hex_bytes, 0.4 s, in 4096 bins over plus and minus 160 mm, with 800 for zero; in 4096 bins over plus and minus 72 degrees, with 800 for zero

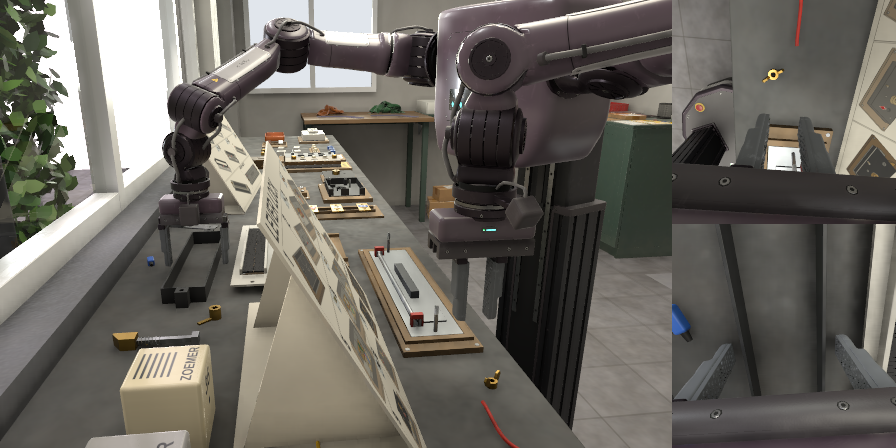R -267 348 917, 0 100 0, 100 0 10, 95. L 165 282 564, 0 100 0, -99 0 -10, 27. Base. Camera 1191, 0 30 96, 100 1 0

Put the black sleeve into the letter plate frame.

8037FD7FD8008008006F6800800800800800800C1F800800800
